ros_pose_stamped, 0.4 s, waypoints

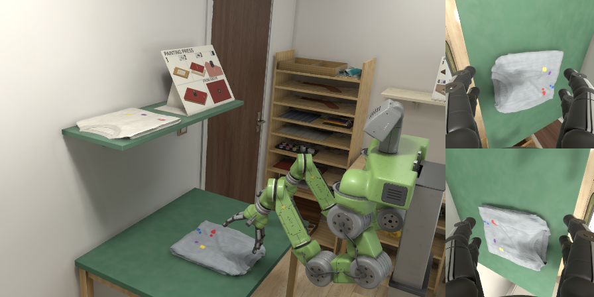R 482 -179 1000, 47 0 -88, -88 1 -47, 126, tips 18 -74 147, 18 73 146, -18 74 147, -18 -74 147. L 474 143 1001, 47 0 -88, 88 -1 47, 126, tips 19 74 146, 18 -74 146, -18 -74 146, -18 74 147. Base. Camera -137 1467 1854, 45 -83 -33, -87 -49 5
right_pose: {position: {x: 0.4823, y: -0.1787, z: 1.0004}, orientation: {x: -0.683, y: 0.689, z: -0.171, w: 0.171}}
right_gripper: {position: 0.1261}
right_thumb: {thumb_x: 0.0179, thumb_y: -0.0742, thumb_z: 0.1466}
right_index: {index_x: 0.0184, index_y: 0.0734, index_z: 0.1464}
right_middle: {middle_x: -0.0184, middle_y: 0.0737, middle_z: 0.1470}
right_ring: {ring_x: -0.0184, ring_y: -0.0738, ring_z: 0.1469}
left_pose: {position: {x: 0.4743, y: 0.1428, z: 1.0012}, orientation: {x: 0.689, y: 0.682, z: 0.171, w: 0.172}}
left_gripper: {position: 0.1261}
left_thumb: {thumb_x: 0.0189, thumb_y: 0.0739, thumb_z: 0.1460}
left_index: {index_x: 0.0184, index_y: -0.0741, index_z: 0.1463}
left_middle: {middle_x: -0.0184, middle_y: -0.0742, middle_z: 0.1464}
left_ring: {ring_x: -0.0184, ring_y: 0.0742, ring_z: 0.1465}
base: {forward: 0.0000, left: 0.0000, turn_left: 0.000}

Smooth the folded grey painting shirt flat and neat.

finished: true
